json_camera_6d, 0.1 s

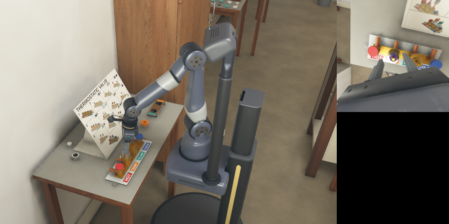R -200 161 1621, -20 81 56, -16 -59 79, 54. Base. Camera 1218, 3 -81 -59
{"arm": {"position": [-0.200, 0.161, 1.621], "rotation": [-0.966, -0.070, -0.248, -0.161, -0.587, 0.793], "gripper": 0.054}, "base": [0.000, 0.000, 0.000]}

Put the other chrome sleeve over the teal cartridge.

{"arm": {"position": [-0.222, 0.153, 1.616], "rotation": [-0.979, -0.181, -0.097, 0.030, -0.591, 0.806], "gripper": 0.054}, "base": [0.000, 0.000, 0.000]}
